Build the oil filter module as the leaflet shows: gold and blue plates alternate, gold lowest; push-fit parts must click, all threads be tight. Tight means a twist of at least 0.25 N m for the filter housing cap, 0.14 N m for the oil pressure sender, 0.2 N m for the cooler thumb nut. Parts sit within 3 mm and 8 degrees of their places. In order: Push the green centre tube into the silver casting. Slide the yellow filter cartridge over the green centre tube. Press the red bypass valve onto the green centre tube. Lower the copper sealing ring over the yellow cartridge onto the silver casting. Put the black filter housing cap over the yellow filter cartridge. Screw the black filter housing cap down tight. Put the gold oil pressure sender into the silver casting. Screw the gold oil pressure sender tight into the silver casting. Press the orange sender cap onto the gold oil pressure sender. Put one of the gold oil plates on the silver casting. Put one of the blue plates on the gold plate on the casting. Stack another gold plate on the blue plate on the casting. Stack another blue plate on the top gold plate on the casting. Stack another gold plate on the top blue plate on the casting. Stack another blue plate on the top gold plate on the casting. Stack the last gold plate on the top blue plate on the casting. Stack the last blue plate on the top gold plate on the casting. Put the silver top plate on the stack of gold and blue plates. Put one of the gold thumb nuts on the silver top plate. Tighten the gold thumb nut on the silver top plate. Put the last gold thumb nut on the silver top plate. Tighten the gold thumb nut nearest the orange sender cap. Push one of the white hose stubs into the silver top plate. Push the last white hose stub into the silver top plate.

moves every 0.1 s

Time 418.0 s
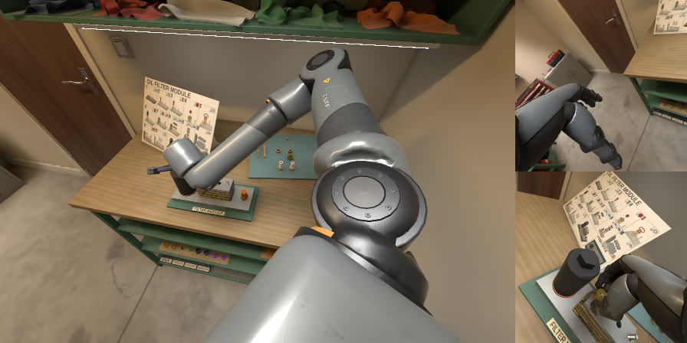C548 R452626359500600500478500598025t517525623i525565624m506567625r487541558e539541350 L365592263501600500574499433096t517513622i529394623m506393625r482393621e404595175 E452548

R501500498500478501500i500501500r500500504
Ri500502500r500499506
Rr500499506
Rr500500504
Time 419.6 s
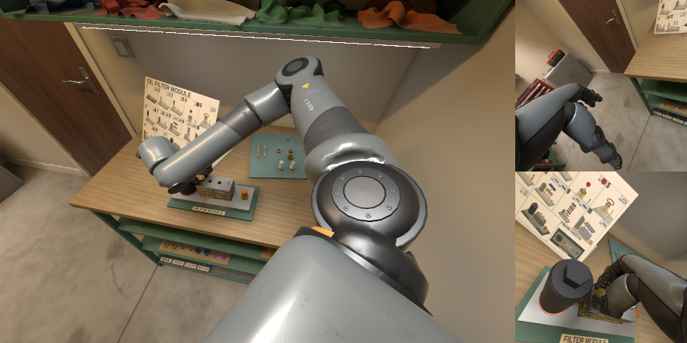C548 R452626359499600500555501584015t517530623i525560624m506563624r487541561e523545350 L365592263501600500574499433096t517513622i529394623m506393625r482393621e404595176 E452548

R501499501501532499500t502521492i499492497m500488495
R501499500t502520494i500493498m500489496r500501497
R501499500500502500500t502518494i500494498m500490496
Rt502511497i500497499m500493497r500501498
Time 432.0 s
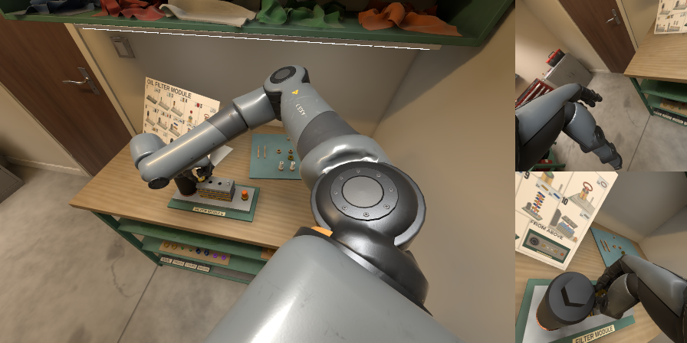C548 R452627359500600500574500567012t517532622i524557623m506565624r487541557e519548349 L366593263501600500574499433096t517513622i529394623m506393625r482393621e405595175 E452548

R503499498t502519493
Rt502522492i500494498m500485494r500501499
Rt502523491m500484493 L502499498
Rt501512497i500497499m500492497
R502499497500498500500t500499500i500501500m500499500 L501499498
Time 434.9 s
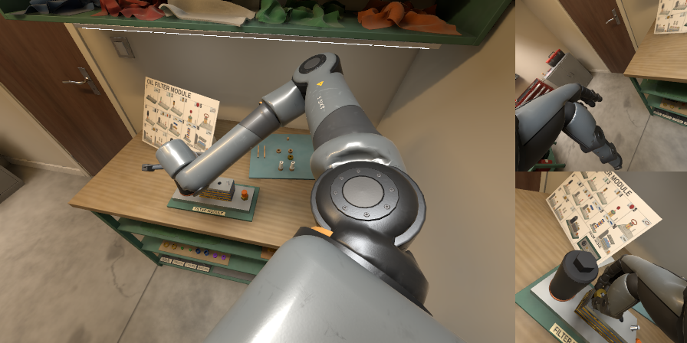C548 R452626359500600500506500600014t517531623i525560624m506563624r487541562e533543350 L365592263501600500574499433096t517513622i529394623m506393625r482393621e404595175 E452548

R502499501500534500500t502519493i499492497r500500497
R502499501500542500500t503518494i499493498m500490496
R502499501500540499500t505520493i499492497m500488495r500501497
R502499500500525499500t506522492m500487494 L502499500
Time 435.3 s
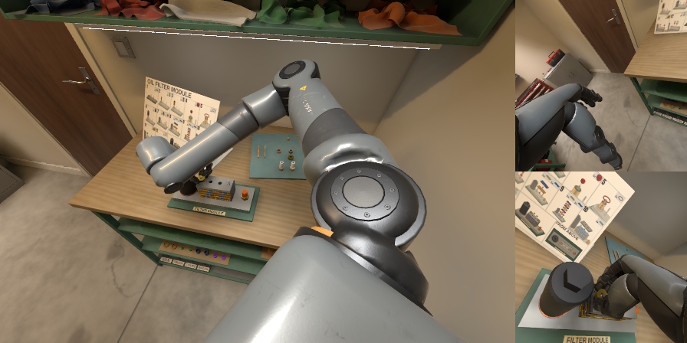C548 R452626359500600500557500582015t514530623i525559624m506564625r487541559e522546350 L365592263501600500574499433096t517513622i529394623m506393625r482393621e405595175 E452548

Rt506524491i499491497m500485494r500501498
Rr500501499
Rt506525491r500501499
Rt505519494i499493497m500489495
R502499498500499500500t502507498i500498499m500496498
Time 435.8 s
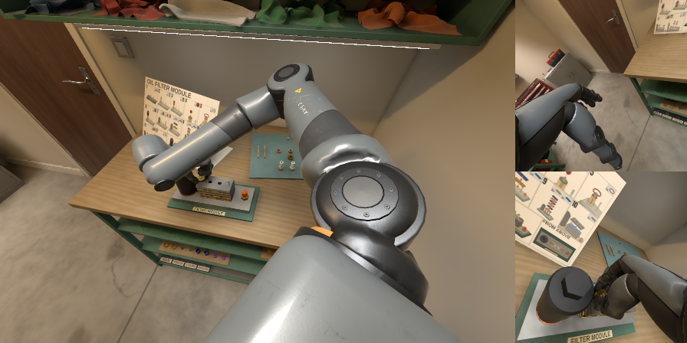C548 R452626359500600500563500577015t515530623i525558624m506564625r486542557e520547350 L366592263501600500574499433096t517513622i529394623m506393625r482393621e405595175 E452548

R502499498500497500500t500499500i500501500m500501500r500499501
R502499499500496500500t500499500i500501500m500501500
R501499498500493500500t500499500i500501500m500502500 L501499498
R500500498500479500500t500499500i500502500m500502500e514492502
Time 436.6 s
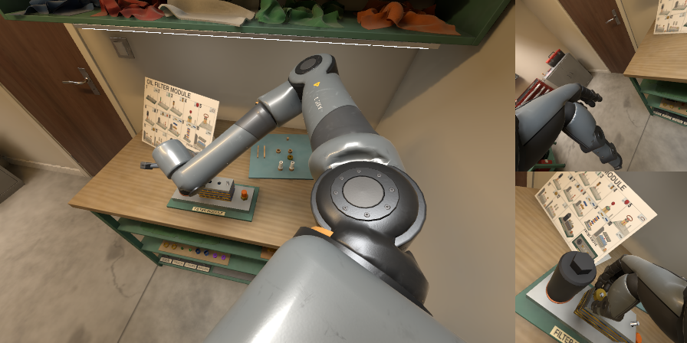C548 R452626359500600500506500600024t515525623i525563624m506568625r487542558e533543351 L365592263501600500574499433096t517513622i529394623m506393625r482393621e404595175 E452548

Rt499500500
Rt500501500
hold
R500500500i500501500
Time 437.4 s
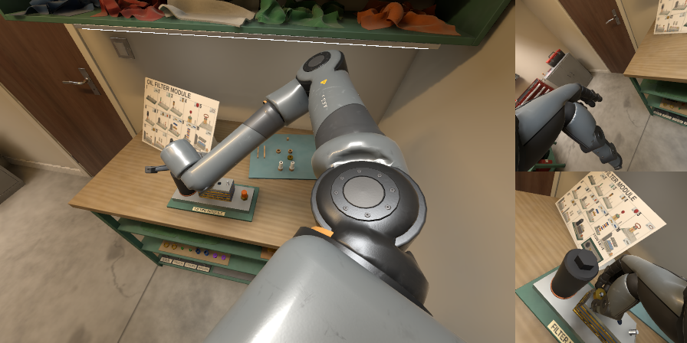C548 R452626359500600500497500600019t516528623i525563624m506565625r487540565e535542350 L365592263501600500574499433096t517513622i529394623m506393625r482393621e404595175 E452548

R499500500500503500500t501506499m500497499
R500500500500503500500t503522493i499491497m500490495r500500498
R500500500500503500500t505535484i499485493m500483491r500500497
R499500500500503500500t505536483i499484493m500482491r500500497
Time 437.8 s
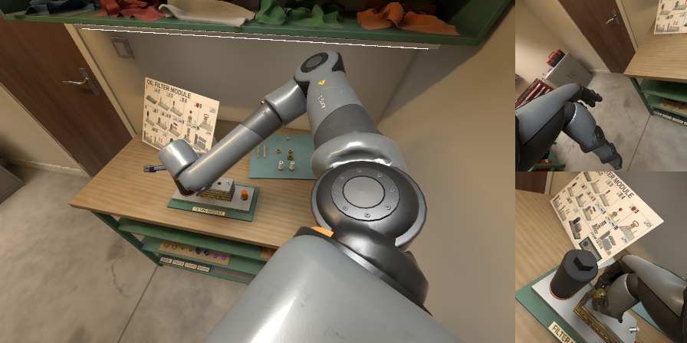C548 R452626358500600500501500600015t516530623i525560624m506564624r487541565e534542351 L365592263501600500574499433096t517513622i529394623m506393625r482393621e404595175 E452548

R499499500500504500500t506536483i499483493m500481491r500500497
R500499501500512500500r500500497
R500499502500527500500t506534484i499484494r500500497
R500500502500539500500t507532486i499486495m500483492r500500497
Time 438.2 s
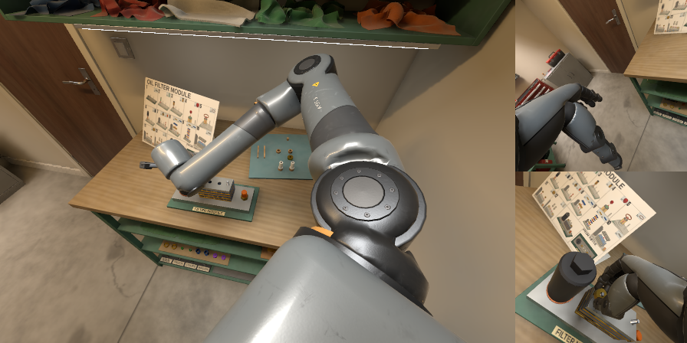C548 R452626359500600500522500597014t513531623i525559623m506564624r487541561e529544351 L365592263501600500574499433096t517513622i529394623m506393625r482393621e404595175 E452548

R501500502500543500500t509529488i499488496m500484493e470508498
R502499501500533500500t510527490i499491497m500486494r500501497 L501500501
R502499501500516499500t510525491i499492497
Rt510523492m500486494
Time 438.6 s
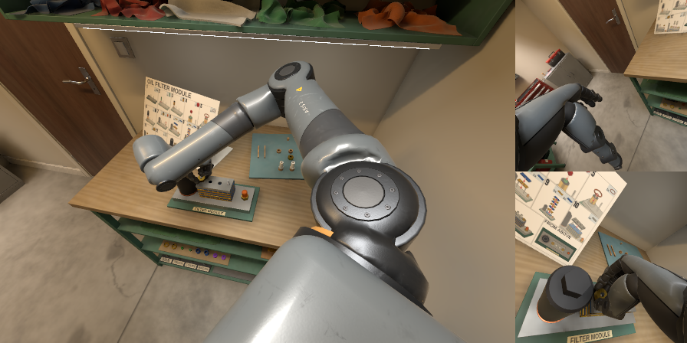C548 R452626359500600500563500578015t512530623i525559624m506564624r487541557e521547350 L365592263501600500574499433096t517513622i529394623m506393625r482393621e405595175 E452548

Rt510522493i499493498m500487495r500501499
Rt510521493m500488495
R502500500t505511497i500497499m500494498
R502500500500499500500t499500500i500500499m500499500r500499501
R502500500500497500500t499500500i500501500m500501500
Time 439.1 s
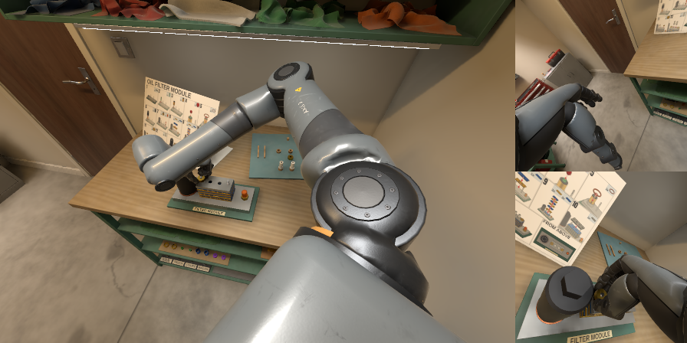C548 R452626359500600500563500578017t513528623i525560624m506565625r487542557e521547350 L365592263501600500574499433096t517513622i529394623m506393625r482393621e405595175 E452548

R502500499500496500500t499500500i500502500m500502500
R502500499500487500500t500499499i500502500m500502499
R500500498500470500500t500498499i500503500m500503500 L500499499
R500500498500458500500t500497499i500504500e530488502
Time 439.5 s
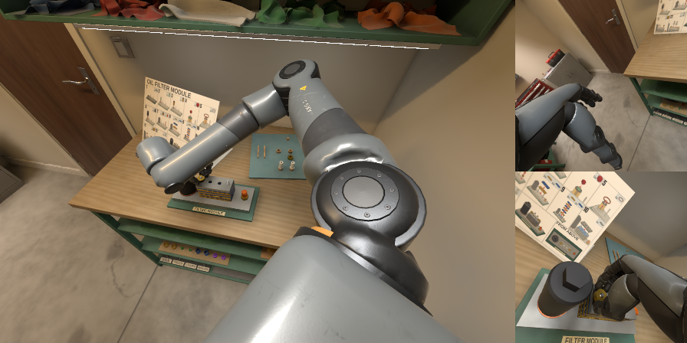C548 R452626359500600500544500590022t512526623i525562624m506567624r487541558e525545350 L365592263501600500574499433096t517513622i529394623m506393625r482393621e405595175 E452548

R501500498500454500500m500501500
R500500498500463500500t502499501i500503501r500499504 L501500500
R500500498500481501500t503501501r500499505
Rt504501501r500499506
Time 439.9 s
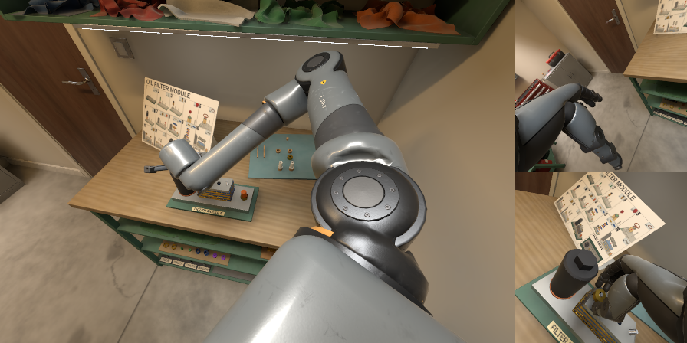C548 R452626358500600500496500600027t514524623i525567625m506568624r487540561e535542350 L365592263501600500574499433096t517513622i529394623m506393625r482393621e404595175 E452548

Ri500501500r500500505
Rr500500504
hold
Rt500503500i500497500m500498500
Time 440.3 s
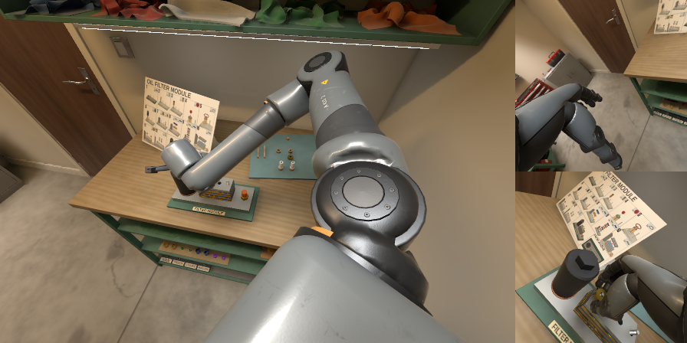C548 R452626358500600500495500600026t516525623i525568625m506568624r487540566e536542350 L365592263501600500574499433096t517513622i529394623m506393625r482393621e404595175 E452548

R500500501500501500500t500505500i500495500m500496500
R500500501500503499500t500505500i500495500m500496500
R499500500500504499500t501500500i500495500m500495500
R499500500500503500500t500499500m500495500
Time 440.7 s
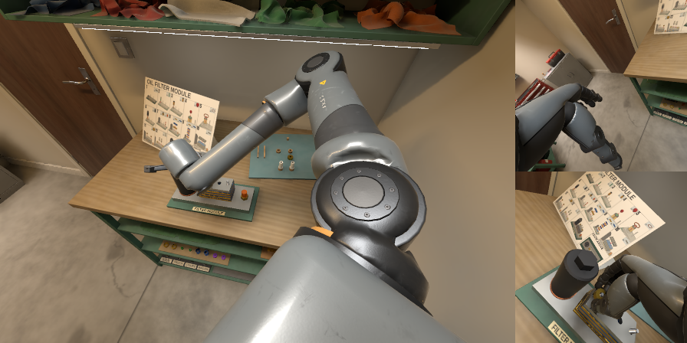C548 R452626359500600500499500600019t517528624i525563625m506564625r487540566e534542351 L365592263501600500574499433096t517513622i529394623m506393625r482393621e404595175 E452548

R500500500500503500500t502516496i499493498m500494498r500500499
R501500499500503500500t503529489i499488495m500489494r500500497
R500500499500503500500t503532487i499487494m500487493
R500499500500506500500t502523492i499490496m500490495r500500497
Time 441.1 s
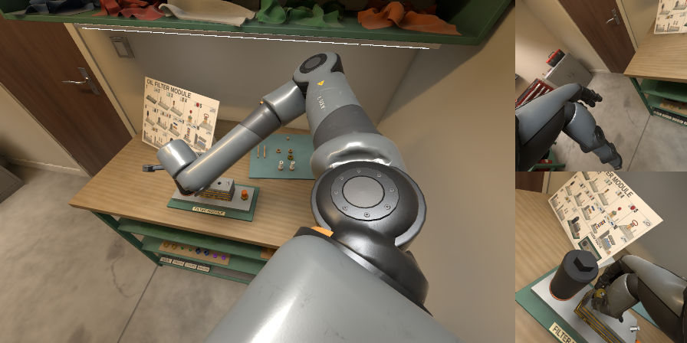C548 R452626358500600500503500600014t517531623i525560624m506563624r487540564e534543351 L365592263501600500574499433096t517513622i529394623m506393625r482393621e405595175 E452548

R501499501500520500500t502523492m500489495r500500497
R502499502500534500500r500500497e475506500 L501499501
R502499502500541500500t504522492r500500497
R503499501500540499500t506524491m500487494r500500497e474507498
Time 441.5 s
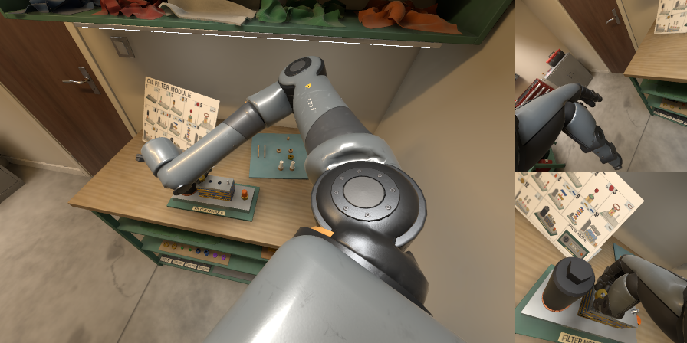C548 R452626359499600500545500590015t513531623i525558623m506565624r487540560e525545350 L366592263501600500574499433096t517513622i529394623m506393625r482393621e405595176 E452548

R504499500500525499500t508526490m500485493
R503499500500509500500r500501498
Rt509525491
Rr500501499
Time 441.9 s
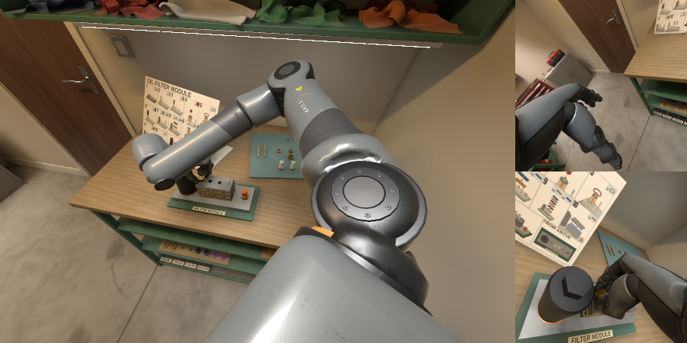C548 R452626359499600500563501577015t513531623i525558623m506566624r487541558e521546350 L366591263501600500574499433096t517513622i529394623m506393625r482393621e404595176 E452548

R503499499t507519494i500495498m500488496
R503499499500499499500t502507499i500498500m500496499
R503499499500498499500t499500500i500501500m500501500
R503499499500497500500t500499500i500501500m500501500r500499501
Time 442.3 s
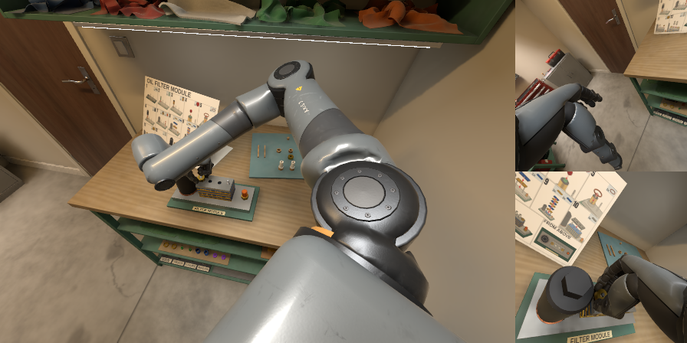C548 R452625359500600500562500578017t512529623i525559624m506566625r487541557e521546350 L366592263501600500574499433096t517513622i529394623m506393625r482393621e404595176 E452548

R502500499500493500500t500499500i500502500m500502500
R501500499500476500500t500499500i500502500m500503500 L501500499
R500500499500458500500t500498499i500502500e528488502 L500500499
R500500498500449501500m500500499
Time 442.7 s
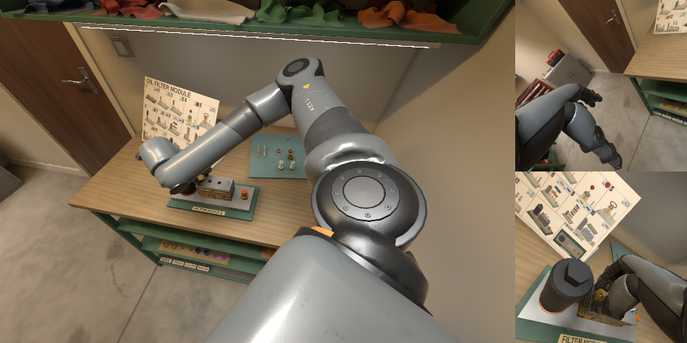C548 R452626359501600500533500594023t513526623i525562624m506569625r487540558e527544351 L365592263501600500574499433096t517513622i529394623m506393625r482393621e405595175 E452548

R501500498500451501500m500498500
R501500498500468500500 L501500500
hold
R499500499
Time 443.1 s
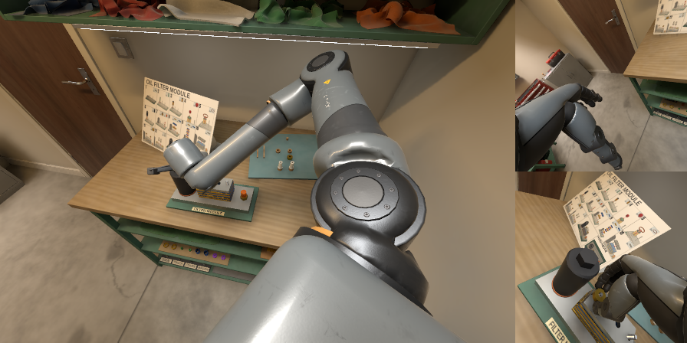C548 R452626359500600500487500599023t513526623i525563624m506567625r487540558e537542350 L365592263501600500574499433096t517513622i529394623m506393625r482393621e404595175 E452548

Ri500499499
hold
Rt502500501i500503501r500500504
Ri500504501
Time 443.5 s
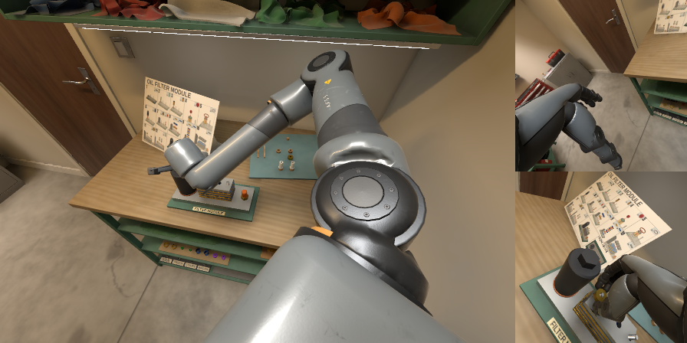C548 R452626359500600500487500599023t513525623i525563624m506567625r487540559e537542350 L365592263501600500574499433096t517513622i529394623m506393625r482393621e404595175 E452548

Rt504504501i500499501m500495500r500500508
R500500500500502500500t503506500i500496500
R500500500500503500500t502506500m500495500
R499500500500503501500t501508498i500498499m500497498
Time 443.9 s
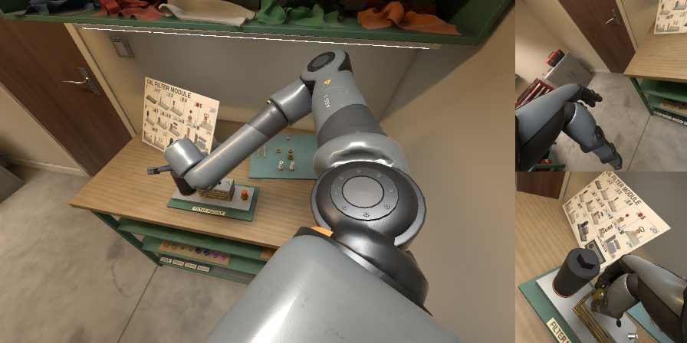C548 R452626359500600500489500599019t516528624i525562625m506564625r487540567e537542350 L365592263501600500574499433096t517513622i529394623m506393625r482393621e404595175 E452548

R500500500500503501500t503523492i499491497m500490495r500500497
R500500500500503500500t505535485i499485494m500484492
R499499501500503500500t505534485i499485494m500483492r500500497
R499499501500504500500t506534485i499484494m500482492r500500497
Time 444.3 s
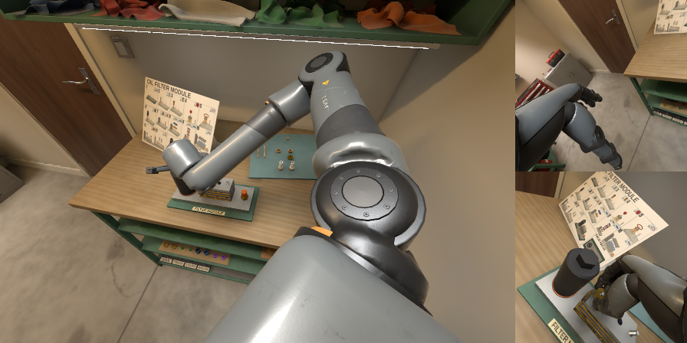C548 R452626358500600500494500600015t514531623i525561624m506564624r487540564e536542350 L365592263501600500574499433096t517513622i529394623m506393625r482393621e404595175 E452548

R500499502500515500500r500500497e487499501
R500499502500535500500t507532487i499486495m500483493r500500497
R501499503500549499500t508530488m500484493r500500497
R503499503500554499500t510528489i499490496m500485493e462511497 L500500501
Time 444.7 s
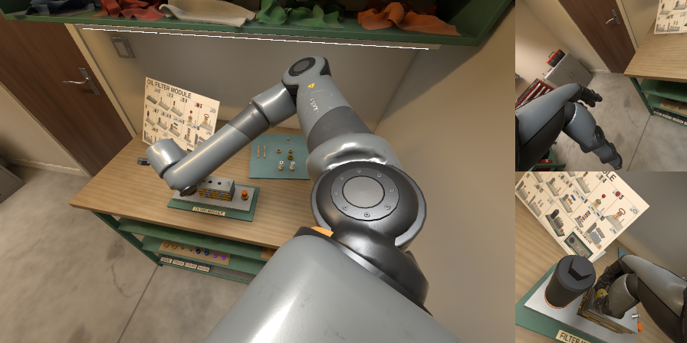C548 R452626359499600500537501593013t514531623i524558623m506564625r487540560e526545351 L365593263501600500574499433096t517513622i529394623m506393625r482393621e405595175 E452548

R505499500500543499500t506523491i500494498m500487494r500501497
R505499498500521499500t505521493i500497499m500487495
R505499498500506499500t506520493i500498499m500487495
Rt506519493i500498499m500485494r500501499
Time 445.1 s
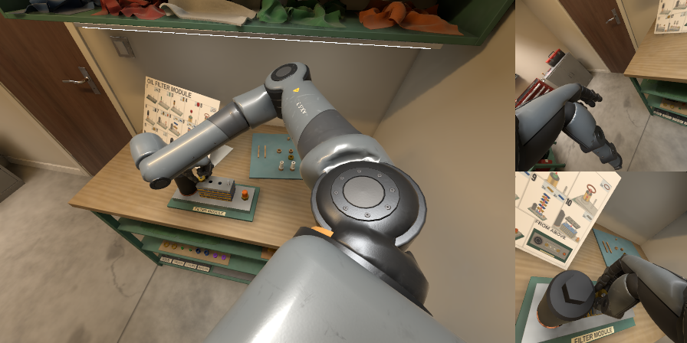C548 R452626359500600500570500572014t514531623i525558623m506565625r487541557e519547349 L366592263501600500574499433096t517513622i529394623m506393625r482393621e405595175 E452548

Rt505519494m500486494
Rt502510498i500498500m500493498
Rt499500500i500499500m500501500r500499501
Rt499500500i500501500
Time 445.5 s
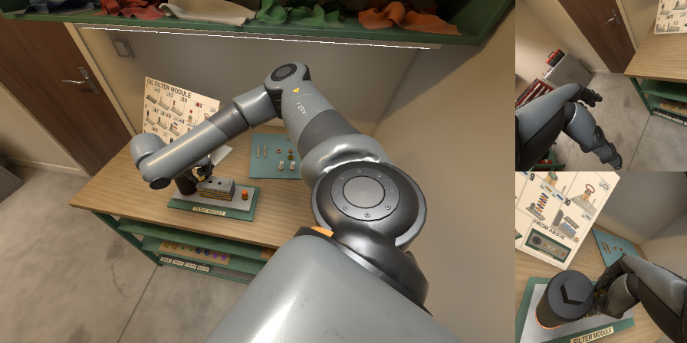C548 R452626359500600500570500571017t515529624i525559624m506565625r487542557e519547350 L366592263501600500574499433096t517513622i529394623m506393625r482393621e405595175 E452548

R502500498t500500499i500501500m500502500 L501499498
Rt500500499i500502500m500503500
Rt500499499i500502500m500503500
Rt501496500i501506500m500503500r500500503
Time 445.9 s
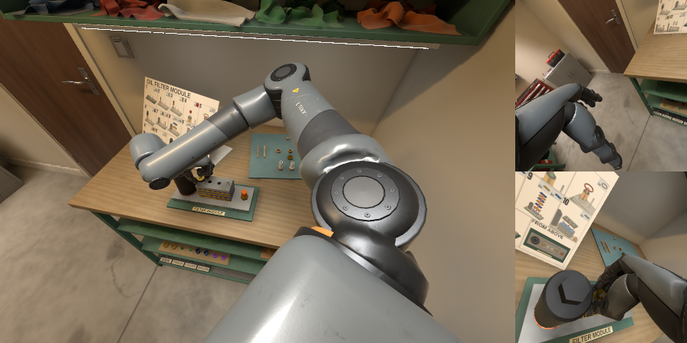C548 R452626359500600500570500571022t514527623i525561624m506568625r487541558e519547350 L365592263501600500574499433096t517513622i529394623m506393625r482393621e404595175 E452548

Rt502496500i501508500m500501499r500499506
Rt502498501i501507501
Ri500503501m500499500r500500505
Rt501501500
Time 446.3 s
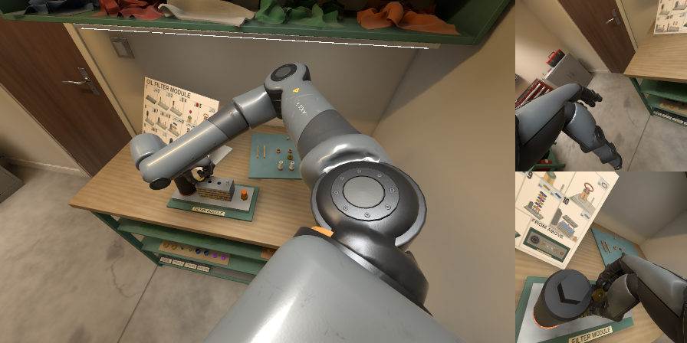C548 R452626359500600500570500571029t516524624i526569625m506569624r487540564e518547350 L365592263501600500574499433096t517513622i529394623m506393625r482393621e404595175 E452548

Rr500500503
Rt500501500
hold
hold
R499500500500477500500t500501500i500499500m500499500
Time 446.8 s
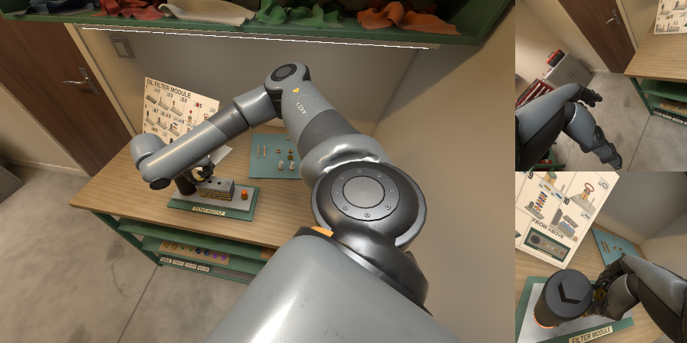C548 R452626359500600500570500571028t517525624i526569625m506569625r487540567e519547350 L365592263501600500574499433096t517513622i529394623m506393625r482393621e404595175 E452548

R499500499500454501500
R501500498500446501500e539488502
R502499498500449500500 L502499501
R501499498500467500500
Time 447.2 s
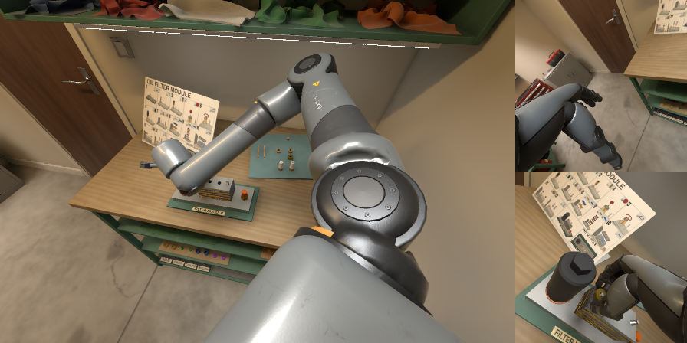C548 R452626359500600500506500600026t517525624i525568625m506568625r487540567e533543351 L365592263501600500574499433096t517513622i529394623m506393625r482393621e404595176 E452548

R500500499
L498501499
hold
hold
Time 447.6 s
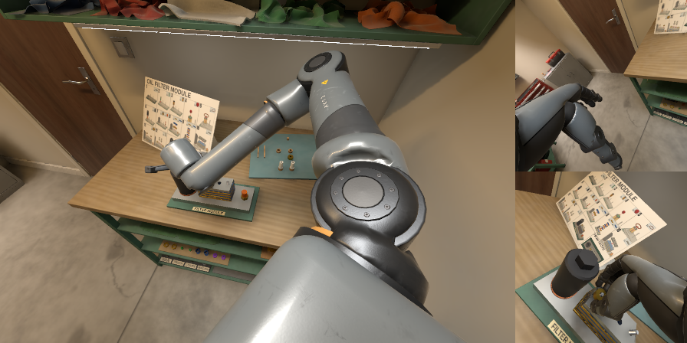C548 R452626358500600500496500600026t517525624i525568625m506568625r487540567e536542350 L365592263501600500574499433096t517513622i529394623m506393625r482393621e405595175 E452548

hold
hold
hold
hold
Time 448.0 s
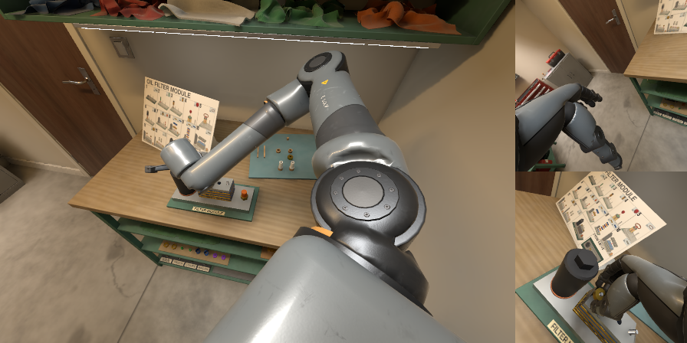C548 R452626358500600500496500600026t517525624i525568625m506568625r487540567e536542350 L365592263501600500574499433096t517513622i529394623m506393625r482393621e404595175 E452548

R500500500500501500500t500505500i500495500m500495500
R500500500500502500500
R500500500500503500500t500505500i499494500m500495500 L501500500
R500500500500504500500t500499500i499494500m500500499
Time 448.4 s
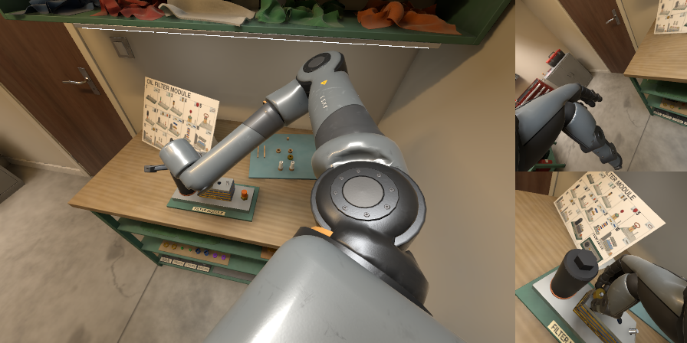C548 R452626359500600500498500600019t517528624i525563625m506565625r487540567e535542350 L365592263501600500574499433096t517513622i529394623m506393625r482393621e404595175 E452548

R500500500500504500500t501515496i499493498m500492497r500500499
R500500500500503500500t503530488i499488494m500485493r500500497
R500500500500503500500t504530488i499488495
R500500500500506500500i499488496m500485494r500500497
